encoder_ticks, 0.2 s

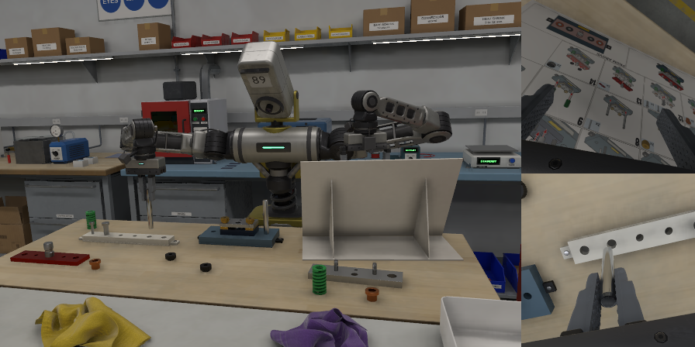R joints 116 78 -101 117 -78 101 40, 352 -346 148, 0 0 -100, -2 -100 0, 15. L joints 148 79 -116 132 -61 107 -107, 270 300 207, 0 0 -100, -33 95 0, 110. Torso joints 392. Base. Camera 1576 312 467, -95 -23 -19, -23 97 -4
3372,2940,903,3382,1158,3200,2507,15,3737,2948,729,3544,1354,3263,834,110,392,0,0,2048

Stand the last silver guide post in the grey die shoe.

3368,2908,920,3442,1185,3188,2599,0,3737,2950,729,3545,1353,3263,833,110,392,0,0,2048
